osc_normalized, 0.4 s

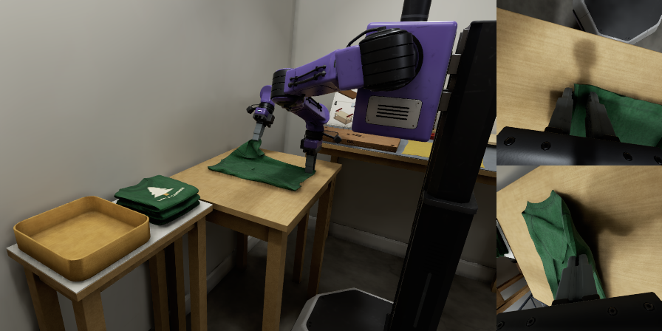R 575 -198 814, 0 54 -84, -1 -84 -54, 3. L 325 -184 735, 0 5 -100, -5 100 5, 22. Base. Camera -11 920 1149, 46 -82 -34, -87 -50 4

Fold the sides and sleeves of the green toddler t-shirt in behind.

[0.000, 0.000, 0.000, 0.000, 0.000, 0.000, 0.90, -0.002, 0.007, 0.001, 0.000, 0.000, 0.000, 0.65, 0.000, 0.000, 0.000]
